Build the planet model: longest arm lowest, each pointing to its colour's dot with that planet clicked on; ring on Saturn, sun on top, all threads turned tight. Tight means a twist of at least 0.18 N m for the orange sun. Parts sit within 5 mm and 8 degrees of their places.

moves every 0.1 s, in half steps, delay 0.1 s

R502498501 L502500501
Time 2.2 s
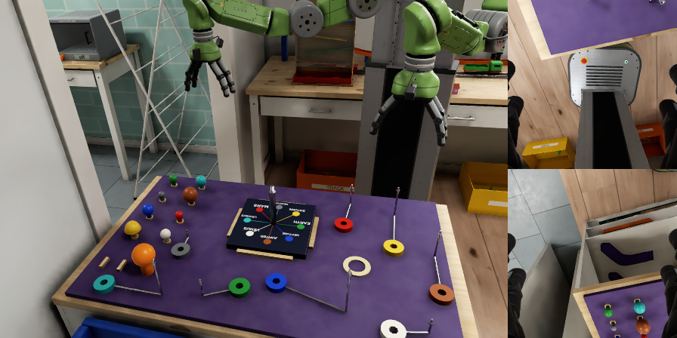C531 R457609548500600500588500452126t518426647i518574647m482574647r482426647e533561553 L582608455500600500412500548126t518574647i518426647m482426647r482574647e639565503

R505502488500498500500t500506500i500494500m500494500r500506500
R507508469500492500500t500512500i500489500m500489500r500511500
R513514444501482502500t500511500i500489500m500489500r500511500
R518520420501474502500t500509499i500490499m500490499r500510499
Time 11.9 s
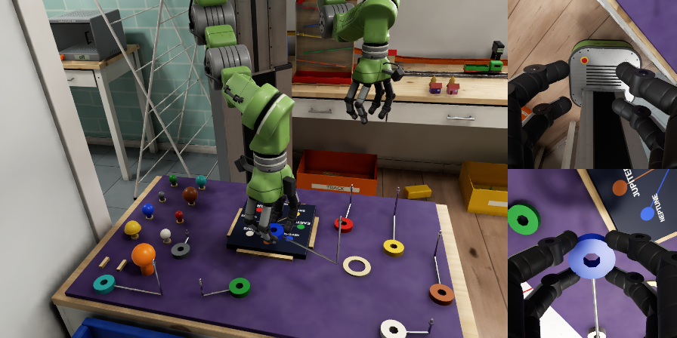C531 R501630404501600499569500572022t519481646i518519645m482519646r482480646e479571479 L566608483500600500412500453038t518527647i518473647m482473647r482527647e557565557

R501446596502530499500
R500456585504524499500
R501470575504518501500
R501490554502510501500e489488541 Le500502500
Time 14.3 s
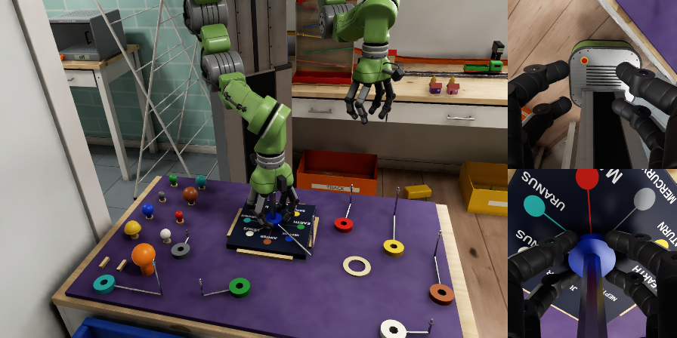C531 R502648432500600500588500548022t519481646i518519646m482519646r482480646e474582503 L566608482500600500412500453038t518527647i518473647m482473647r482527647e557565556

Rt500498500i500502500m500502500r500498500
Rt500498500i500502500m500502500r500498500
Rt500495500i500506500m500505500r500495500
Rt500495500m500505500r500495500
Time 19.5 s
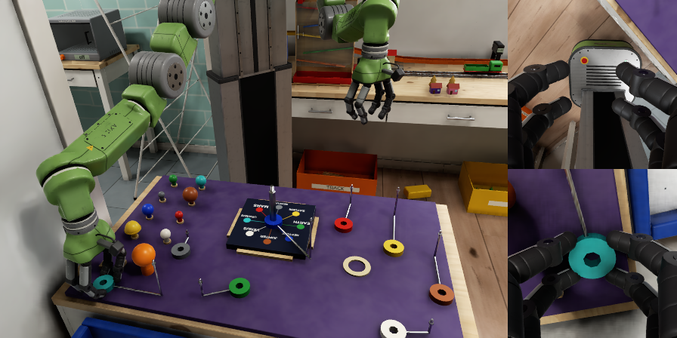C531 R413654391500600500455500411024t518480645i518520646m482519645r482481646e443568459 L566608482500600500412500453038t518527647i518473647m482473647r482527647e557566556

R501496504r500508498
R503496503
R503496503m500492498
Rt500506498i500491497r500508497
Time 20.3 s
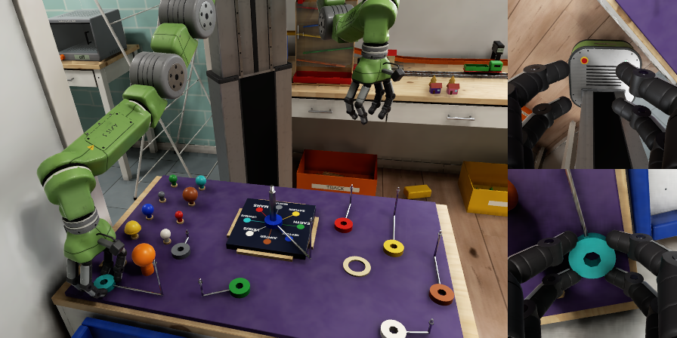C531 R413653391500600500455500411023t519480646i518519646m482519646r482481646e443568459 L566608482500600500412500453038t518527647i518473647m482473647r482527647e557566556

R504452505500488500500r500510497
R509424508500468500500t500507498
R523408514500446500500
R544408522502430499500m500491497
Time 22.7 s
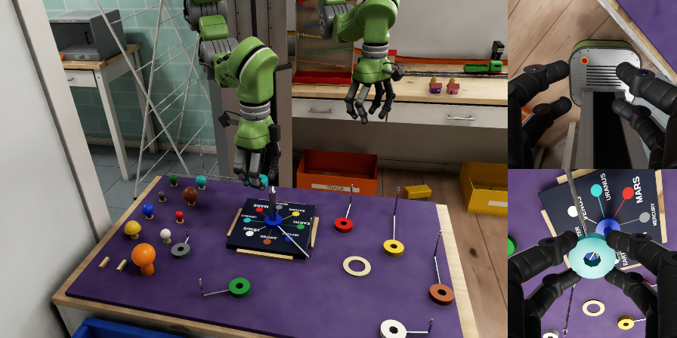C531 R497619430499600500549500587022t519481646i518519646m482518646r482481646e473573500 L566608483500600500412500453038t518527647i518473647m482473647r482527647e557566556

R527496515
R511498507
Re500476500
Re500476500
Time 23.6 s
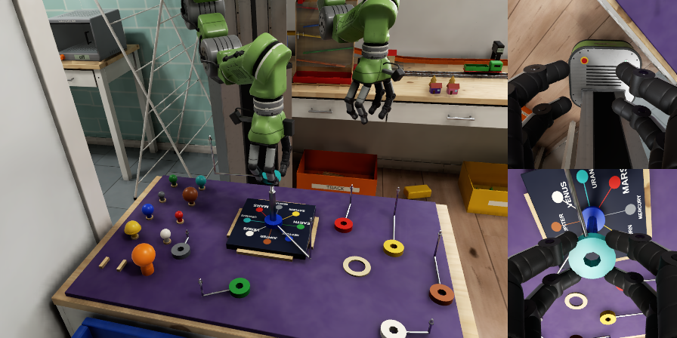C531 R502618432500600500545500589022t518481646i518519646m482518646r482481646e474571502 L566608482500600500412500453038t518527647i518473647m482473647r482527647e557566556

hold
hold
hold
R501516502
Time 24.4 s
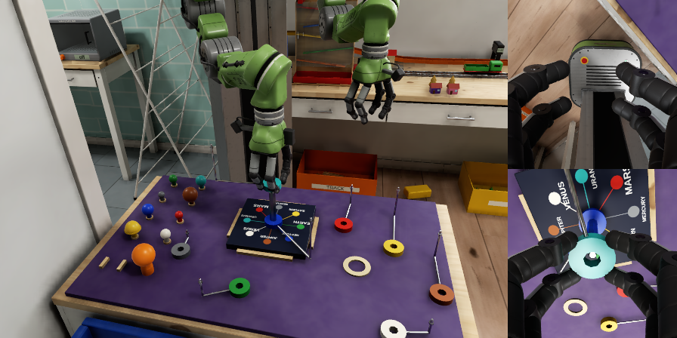C531 R502624432500600500545500589022t518481646i518519646m482518646r482481646e474573502 L566608482500600500412500453038t518527647i518473647m482473647r482527647e557566556

R499532502i501490497m501491497r501510497
R499546502
R501562502i501490497m501491497r501510497
R501570502i501489497m501491497r501510497
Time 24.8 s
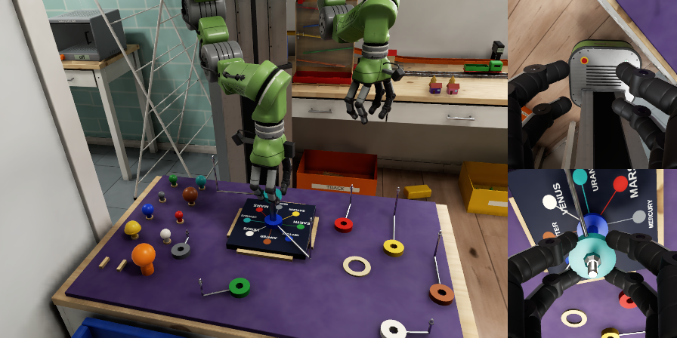C531 R502633432500600500545500589022t518481646i518519646m482518646r482481646e474576503 L566608483500600500412500453038t518527647i518473647m482473647r482527647e557566556

R498564501i501490497m501491497r501510497
R499544502i501490497m501491497r501510497
R499520502t500505498i501492497m501493498r501508497
R499506502t500502499i500497499m500498499r500503499
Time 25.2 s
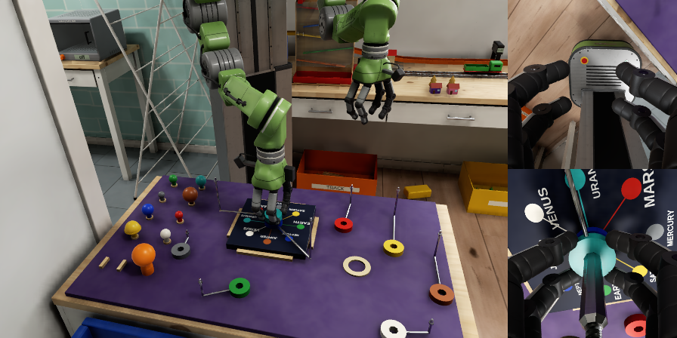C531 R502646432500600500545500589022t518481646i518519646m482518646r482482646e474580503 L566608482500600500412500453038t518527647i518473647m482473647r482527647e557566556

R499502502t500499500i500501500m500501500r500499500
Rt500498500i500501500m500501500r500499500
Rt500498500i500502500m500502500r500498500
Rt500497500i500502500m500502500r500498500
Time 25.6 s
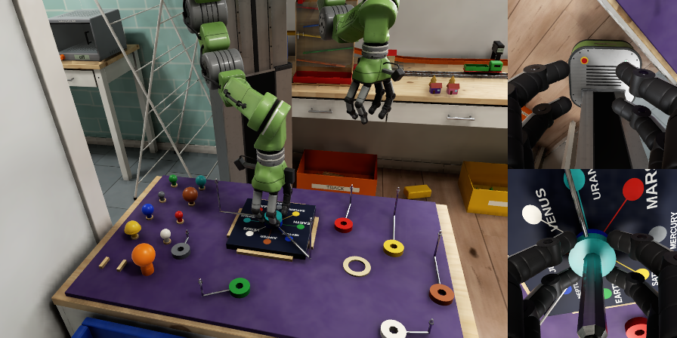C531 R502647432500600500545500589025t519479646i518521646m482520646r482480646e474580503 L566608483500600500412500453038t518527647i518473647m482473647r482527647e557566556

Rt500495500i500505500m500506500r500494500
Ri500505500r500493500
R501498502t500497501i500504501r500495501
Rm500502501
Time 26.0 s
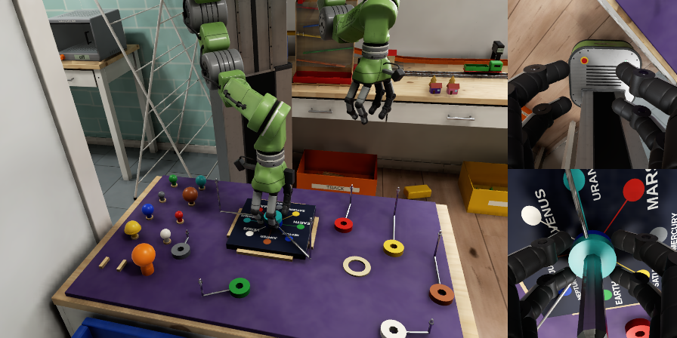C531 R502647432500600500545500589034t519474646i518525646m482525646r482475646e474580504 L566608482500600500412500453038t518527647i518473647m482473647r482527647e557566556

hold
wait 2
R500474500
R498448501
R499424502t500499500
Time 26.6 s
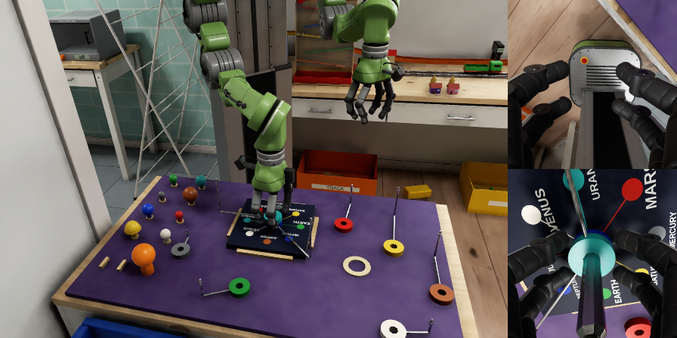C531 R502645432500600500545500589038t519473647i518527647m482527647r482472647e474580503 L566608482500600500412500453038t518527647i518473647m482473647r482527647e557566556

R499410504
R501406502
R500414500
R500434500m500501500
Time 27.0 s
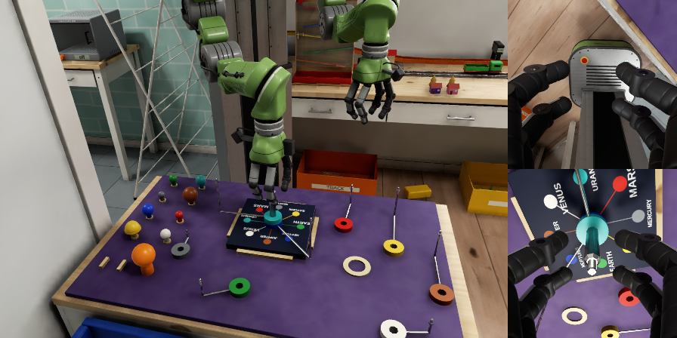C531 R502627432500600499545500589039t519472647i518527647m482527647r482472647e474575503 L566608483500600500412500453038t518527647i518473647m482473647r482527647e557566556

R501458502
R501478502
hold
hold
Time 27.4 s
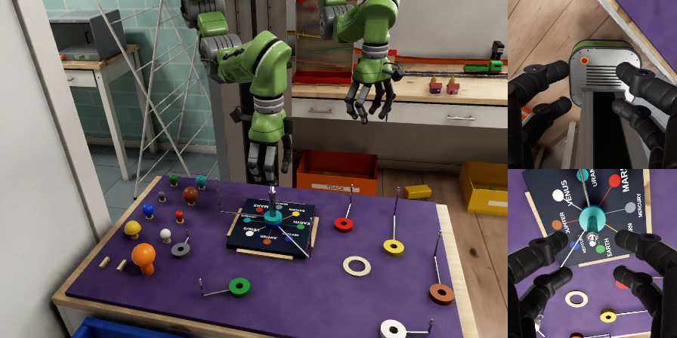C531 R502617432500600500545500589039t519472647i518527647m482528647r482472647e474570502 L566608482500600500412500453038t518527647i518473647m482473647r482527647e557566556

hold
B500501498
B501503492
B501507483
B502511473
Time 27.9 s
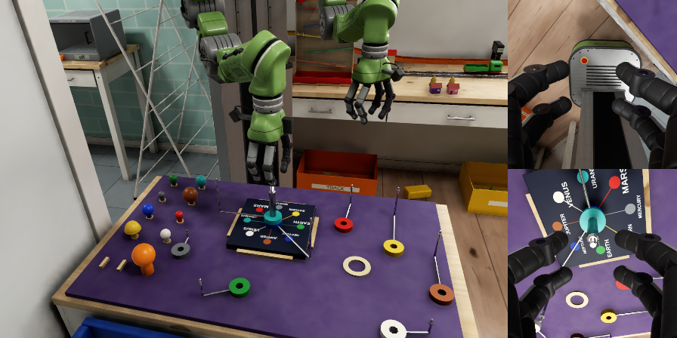C531 R501617432500600500546500589039t519472647i518527647m482528647r482472647e474570502 L566608482500600500411500454038t518527647i518473647m482473647r482527647e557566556

B503514465
B504517457
B504521449
B505523442
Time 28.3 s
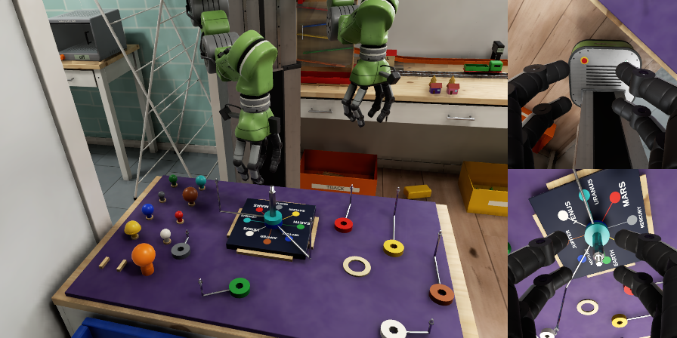C531 R494617434500600500554500584039t519472647i518527647m482528647r482472647e475570507 L564608478500600500407500463038t518527647i518473647m482473647r482527647e563566552

B506525436
B507527431
B507529427
B508531423
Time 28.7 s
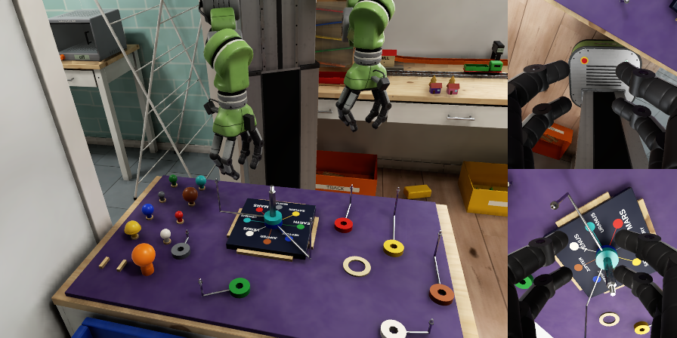C531 R482617441500600500569500572039t519472647i518527647m482528647r482472647e477570516 L558608470500600500402500481038t518527647i518473647m482473647r482527647e572566543

B508532420
B508532419
B508532418
B508532419
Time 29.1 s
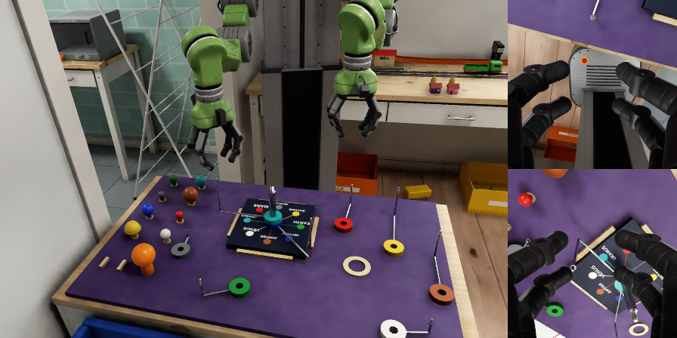C531 R471617450500600500583500556039t519472647i518527647m482528647r482472647e482570526 L552608463500600500400500502038t518527647i518473647m482473647r482527647e580566530

B508531421
B508530424
B507529427
B507527432
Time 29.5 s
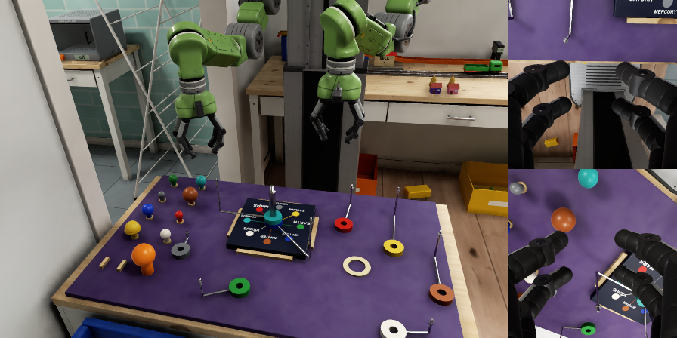C531 R459617466500600500595500532039t519472647i518527647m482528647r482472647e489570535 L540608456500600500404500529038t518527647i518473647m482473647r482527647e585566515

B506524437
B505522444
B504520451
B504517459
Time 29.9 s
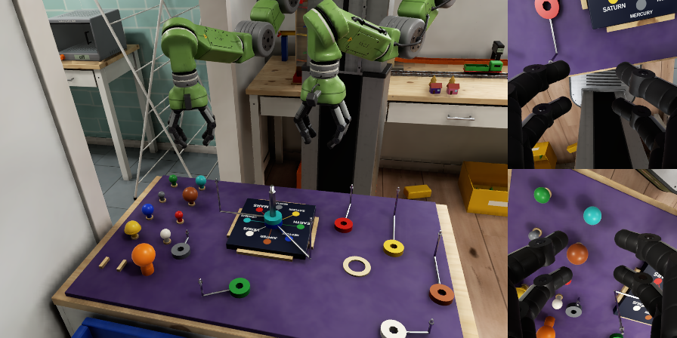C531 R453617478500600500599500513039t519472647i518527647m482528647r482472647e496570540 L531608453500600500412500547038t518527647i518473647m482473647r482527647e587566502

B503513466
B502509475
B501506484
hold
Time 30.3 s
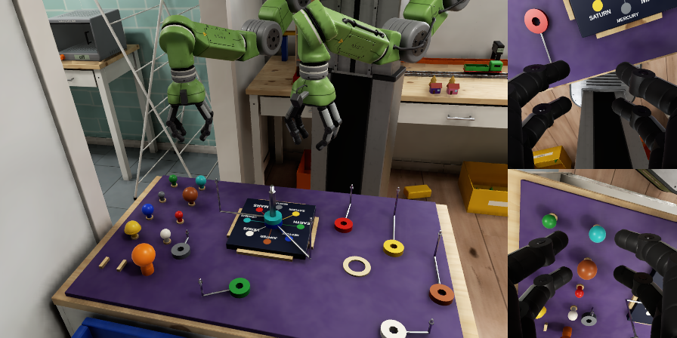C531 R451617485500600500600500502039t519472647i518527647m482528647r482472647e500570543 L526608452500600500417500556038t518527647i518473647m482473647r482527647e587566495

hold
hold
hold
hold
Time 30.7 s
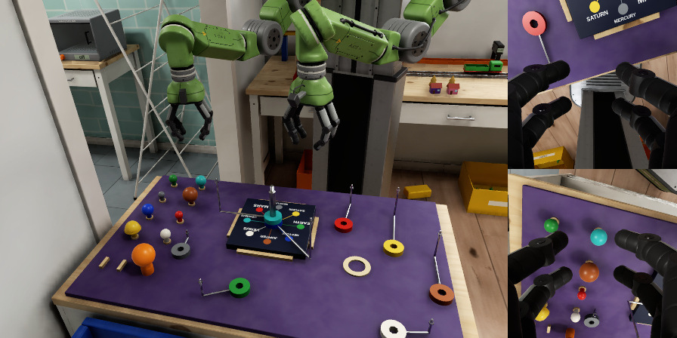C531 R451617486500600500600500501039t519472647i518527647m482528647r482472647e501570543 L525608452500600500418500557038t518527647i518473647m482473647r482527647e587566494

hold
L515510487500496500500
L531522472500492500500
L548536452500486500500
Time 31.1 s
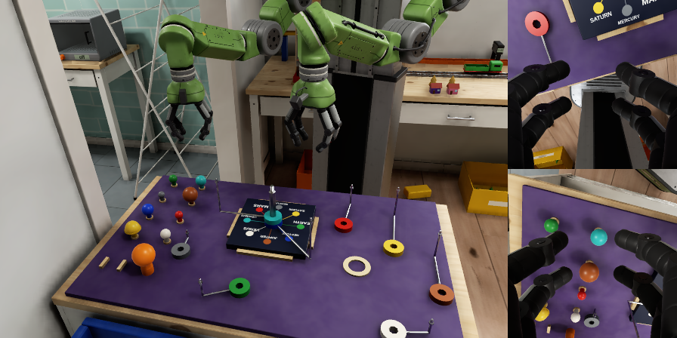C531 R451617486500600500600500501039t519472647i518527647m482528647r482472647e501570543 L527610450500600500417500555038t518527647i518473647m482473647r482527647e587566495

L561548438500480500500
L567554430498476501500
L570556427498472501500
L572556426498468501500
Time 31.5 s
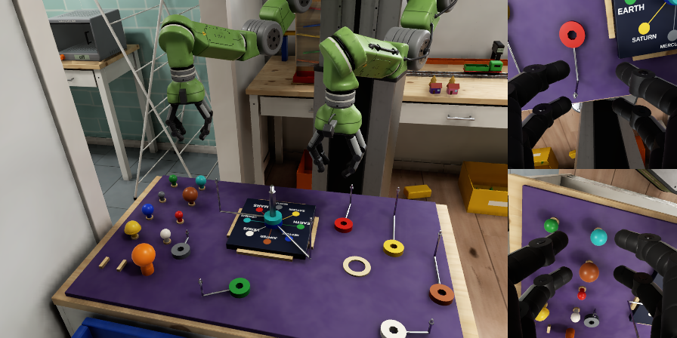C531 R451617486500600500600500501039t519472647i518527647m482528647r482472647e501570543 L540620437500600500409500542038t518527647i518473647m482473647r482527647e589571495

L572556428498468499500
L571556429498470499500
L569554429498472499500
L560548436498478499500
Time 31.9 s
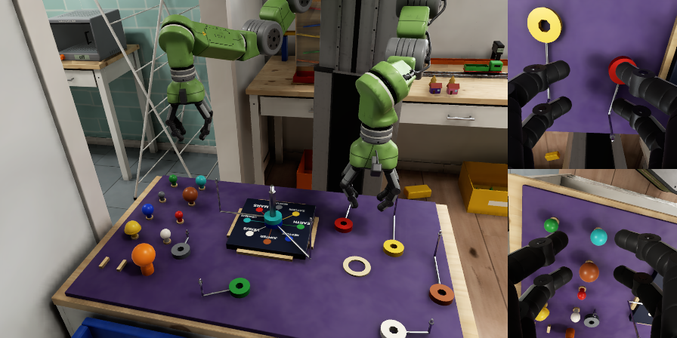C531 R451617486500600500600500501039t519472647i518527647m482528647r482472647e501570543 L555633421500600501402499520038t518527647i518473647m482473647r482527647e588576491

L551540447498486499500
L537528464498492501500
L524516476498496501500
L514508490
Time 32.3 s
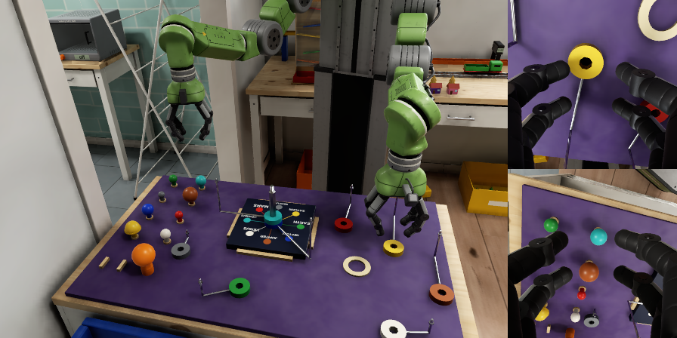C531 R451617486500600500600500501039t519472647i518527647m482528647r482472647e501570543 L565641410499600501401499510038t518527647i518473647m482473647r482527647e587579484

L504502499
hold
hold
hold
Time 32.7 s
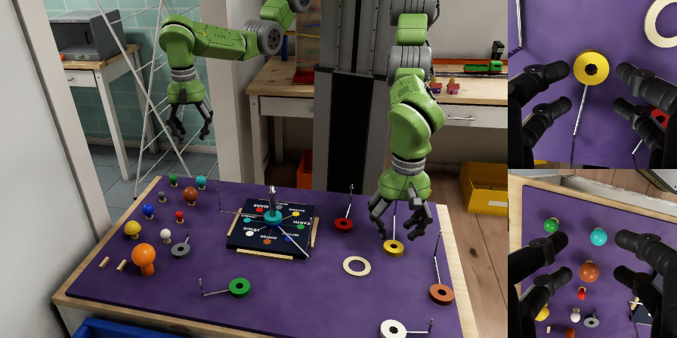C531 R451617486500600500600500501039t519472647i518527647m482528647r482472647e501570543 L566642409499600500400499510038t518527647i518473647m482473647r482527647e587579484

hold
L501498502
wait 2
L501524502
L502548501
L502552501
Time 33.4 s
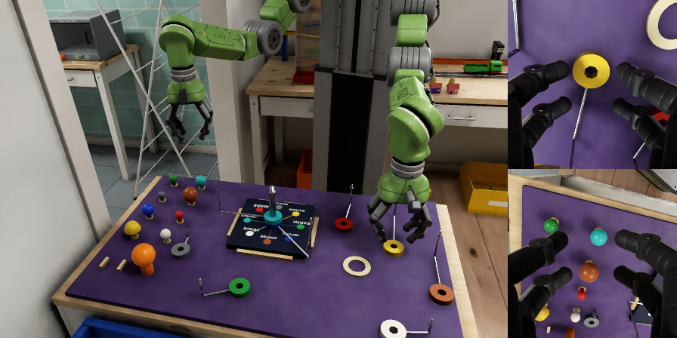C531 R451617486500600500600500501039t519472647i518527647m482528647r482472647e501570543 L566645409500600500400500510038t518527647i518473647m482473647r482527647e587580484

L502540501t500497500i500503500m500503500r500497500
L501524502t500491500i500509500m500509500r500491500
L501514504t500498499i500502499m500502499r500498499
L501504502t500495498i500508498m500508498r500492498
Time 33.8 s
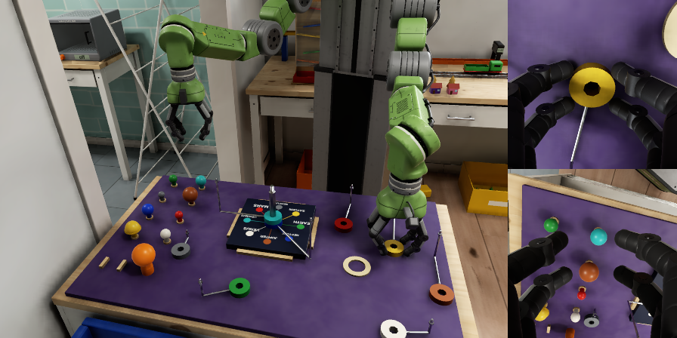C531 R451617486500600500600500501039t519472647i518527647m482528647r482472647e501570543 L566653409500600500400500510028t518522647i518477647m482477647r482523647e587582483

Lt500496500i500504500m500504500r500496500
Lt500497501
Lt500501500i500502500m500501500r500499500
Lt500497498i500507497m500507497r500493497
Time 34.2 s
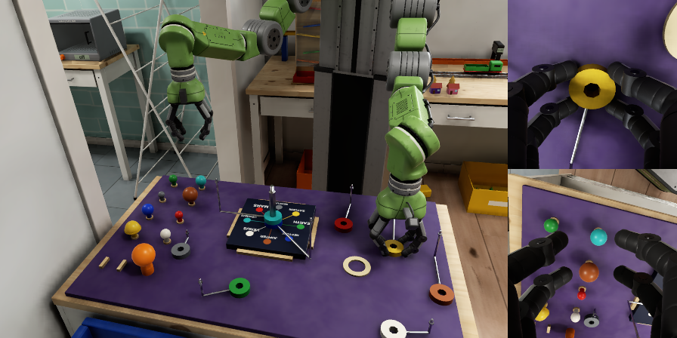C531 R451617486500600500600500501039t519472647i518527647m482528647r482472647e501570543 L566653409500600500400500510025t518520647i518479647m482480647r482520647e587582483

Lt500495497i500509496m500509496r500491496
L501498502t500495498m500507497r500492497
L501484502i500507498
L497468503m500506498
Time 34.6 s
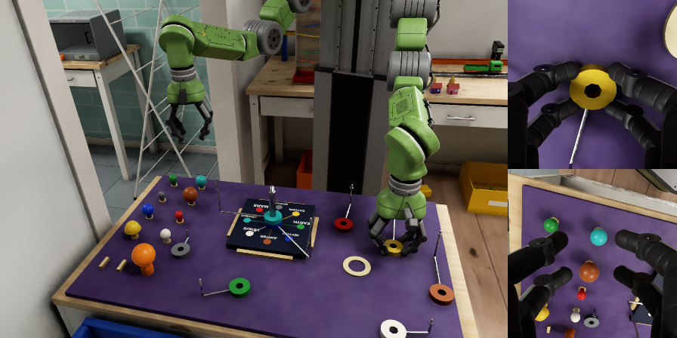C531 R451617486500600500600500501039t519472647i518527647m482528647r482472647e501570543 L566653409500600500400500510023t519520645i518481645m482481645r482519646e587582483

L472450511499508498500
L446436520499518498500
L421434528500526500500
L404440535502534501500
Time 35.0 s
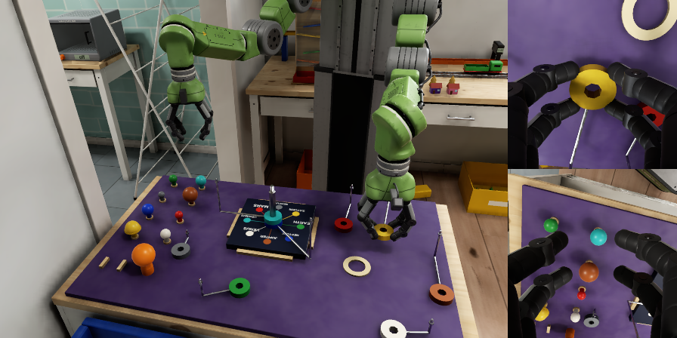C531 R451617486500600500600500501039t519472647i518527647m482528647r482472647e501570543 L558642412500600499402501519023t519520645i518481646m482481645r482519646e586580484

L397444539502538501500
L395446540502540499500
L396448537500542500500
L396448537501542502500
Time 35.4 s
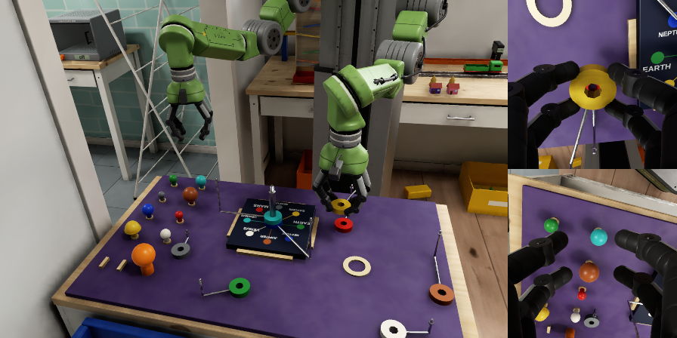C531 R451617486500600500600500501039t519472647i518527647m482528647r482472647e501570543 L535630420501600500411501546023t519520645i518481646m482481645r482519646e581575483

L397448539502540501500
L396450537502536501500
L406460534501528502500
L419472530501520502500
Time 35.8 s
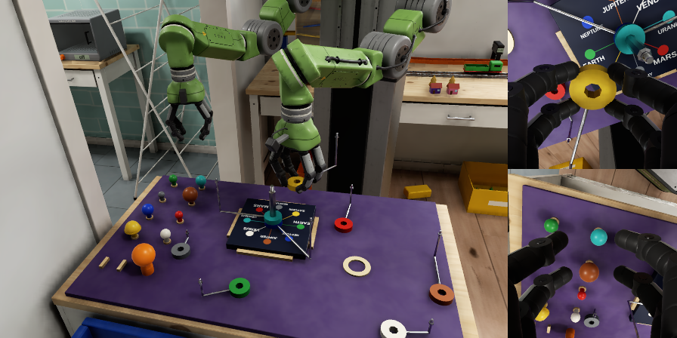C531 R451617486500600500600500501039t519472647i518527647m482528647r482472647e501570543 L513619428501600500428501569023t519520645i518481646m482481645r482519646e571570479

L444490521501512502500
L468506512
L489508505
hold
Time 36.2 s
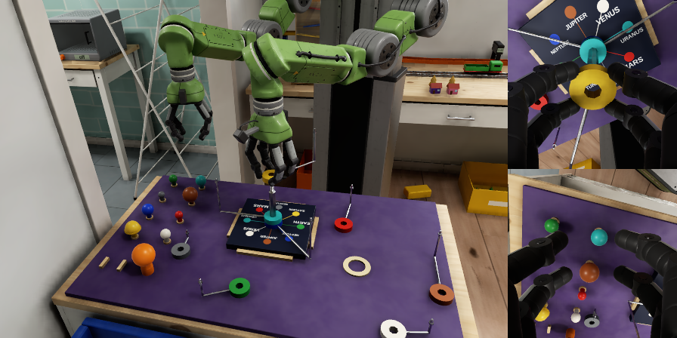C531 R451617486500600500600500501039t519472647i518527647m482528647r482472647e501570543 L502618432501600500433500574023t519520645i518481646m482481645r482519646e563567477

L502498501
hold
L502502501
L502516501
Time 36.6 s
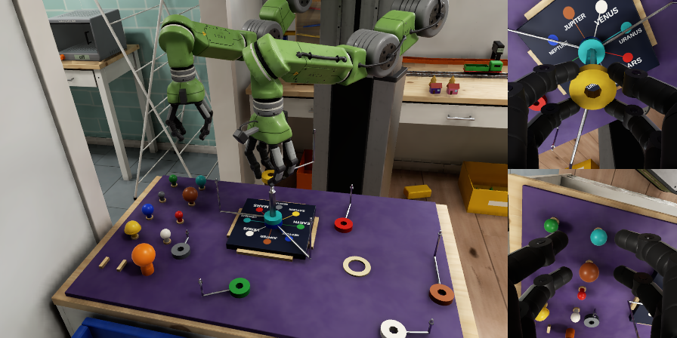C531 R451617486500600500600500501039t519472647i518527647m482528647r482472647e501570543 L502618432500600500433500574023t519520645i518481646m482481645r482519646e563568477

L502532501
L502536501
L502532499
L502530499
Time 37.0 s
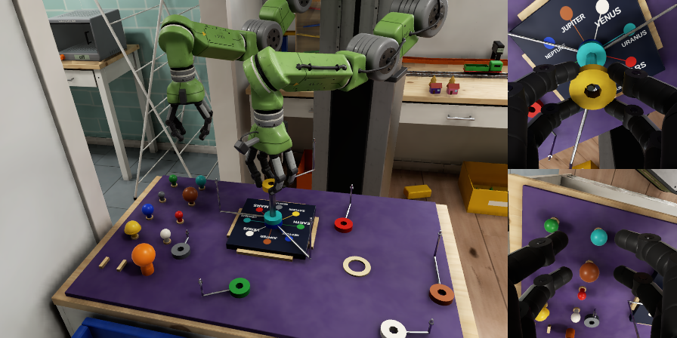C531 R451617486500600500600500501039t519472647i518527647m482528647r482472647e501570543 L502625432500600500433500574023t519520645i518481646m482481645r482519646e564570477

L502532501
L503542503
L501552502
L501556502
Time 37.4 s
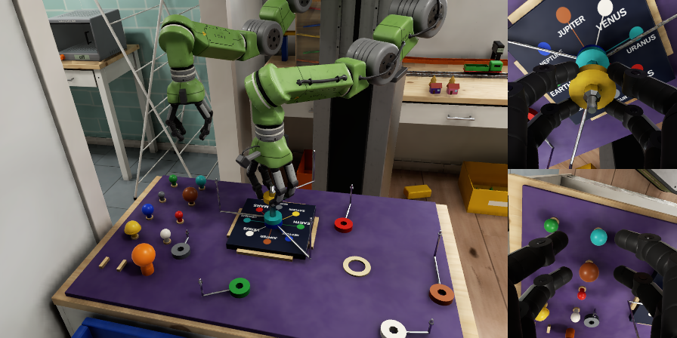C531 R451617486500600500600500501039t519472647i518527647m482528647r482472647e501570543 L502634432500600500433500574023t519520645i518481646m482481645r482519646e564573477

L501552502
L502536501
L502518501t500497499i500505498m500505499r500494498
L502508501t500499500i500502500m500502500r500498500
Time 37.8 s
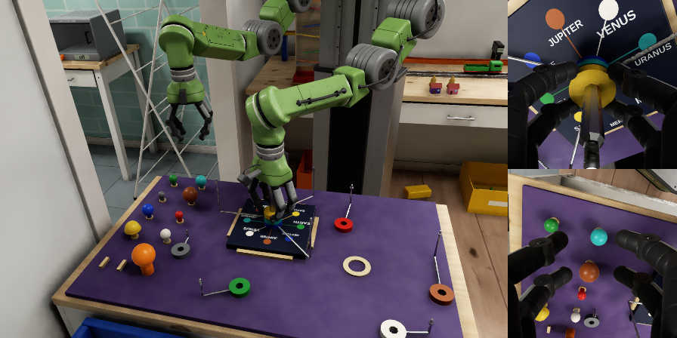C531 R451617486500600500600500501039t519472647i518527647m482528647r482472647e501570543 L502643432500600500433500574023t519519645i518481646m482481645r482519646e564576477

Lt500501500i500499500m500499500r500501500
Lt500502500i500499500m500499500r500502500
Lt500502500i500498500m500498500r500502500
Lt500503500i500498500m500498500r500503500
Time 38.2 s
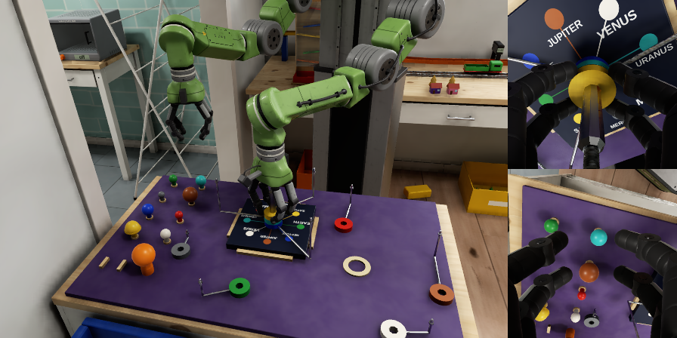C531 R451617486500600500600500501039t519472647i518527647m482528647r482472647e501570543 L502644432500600500433500574026t519521645i518479646m482479646r482521646e564576477

Lt500504500i500496500m500496500r500504500
Lt500502500i500497500r500503500
Lt500502500i500496500m500497500r500503500
Lt500502501m500497501
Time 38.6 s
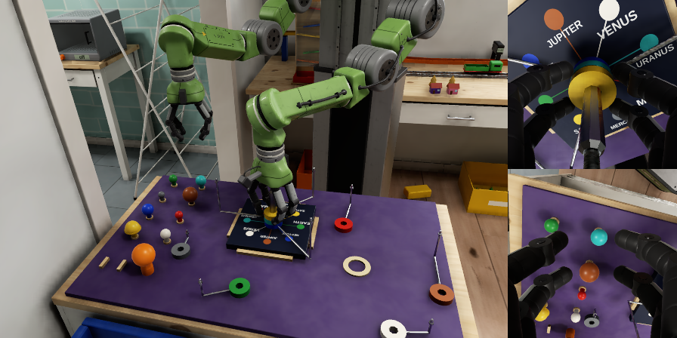C531 R451617486500600500600500501039t519472647i518527647m482528647r482472647e501570543 L502644432500600500433500574033t519525646i518476646m482476646r482524646e564576478

Lr500502501
Lt500502501
Lm500499500
Li500499501r500501500
hold
L501494502
L501474502
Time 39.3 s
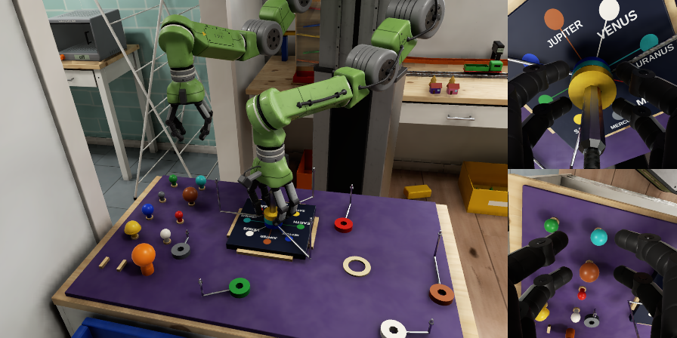C531 R451617486500600500600500501039t519472647i518527647m482528647r482472647e501570543 L502644432500600500433500574039t519527647i518472647m482473647r482527647e564576477

L502450501
L504426501500494500500
L508408498500488500500
L523398485500484500500
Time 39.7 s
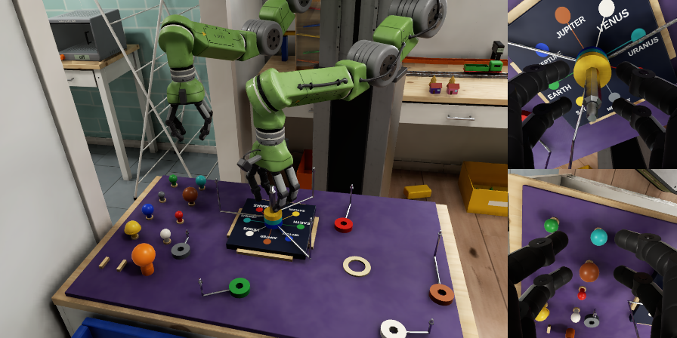C531 R451617486500600500600500501039t519472647i518527647m482528647r482472647e501570543 L502632432499600500431500572039t519527647i518472647m482473647r482528647e564574478

L543406470501480498500
L568442455501476498500
L588482438501474498500
L597512433500472500500
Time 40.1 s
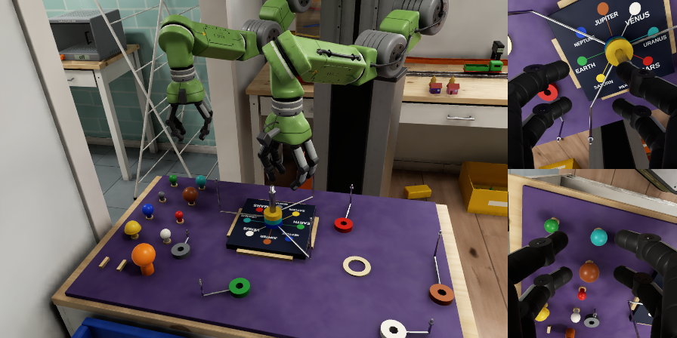C531 R451617486500600500600500501039t519472647i518527647m482528647r482472647e501570543 L510616426500600500422500562039t519527647i518472647m482473647r482528647e567568476

L596530432500470500500
L597538433499470498500
L595538434499470498500
L596538436499470498500
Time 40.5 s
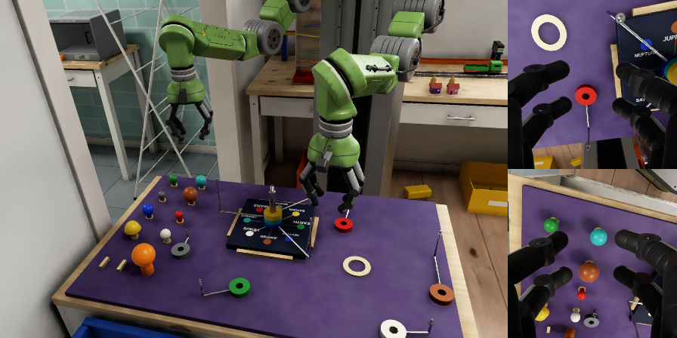C531 R451617486500600500600500501039t519472647i518527647m482528647r482472647e501570543 L534622409499600500409499541039t519527647i518472647m482473647r482528647e575570473

L594538437498470499500
L593538435498472499500
L595538434499474498500
L595538434499476498500
